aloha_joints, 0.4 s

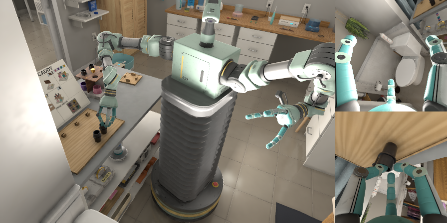R joints 84 70 -109 129 -147 54 123, 455 -264 70, 49 28 -83, -49 87 1, 15, tips 0 -16 147, 13 8 146, -13 8 146. L joints 152 43 82 138 3 135 5, 198 397 320, 85 -48 -21, -53 -80 -29, 142, tips 0 82 147, 71 -41 147, -71 -41 147. Torso joints 388. Base. Camera 939 545 897, -60 -50 -63, -66 75 5
[2.660, 0.758, 1.426, 2.408, 0.051, 2.351, 0.081, 1.00, 0.000, 0.082, 0.147, 0.071, -0.041, 0.147, -0.071, -0.041, 0.147, 1.471, 1.219, -1.899, 2.258, -2.563, 0.937, 2.138, 0.11, 0.000, -0.016, 0.147, 0.013, 0.008, 0.146, -0.013, 0.008, 0.146, 0.388, 0.000, 0.000, 0.000]

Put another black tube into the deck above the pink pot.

[2.660, 0.758, 1.426, 2.408, 0.051, 2.351, 0.081, 1.00, 0.000, 0.082, 0.147, 0.071, -0.041, 0.147, -0.071, -0.041, 0.147, 1.466, 1.218, -1.899, 2.257, -2.568, 0.935, 2.141, 0.05, 0.000, -0.010, 0.146, 0.010, 0.005, 0.146, -0.009, 0.006, 0.146, 0.388, 0.000, 0.000, 0.000]
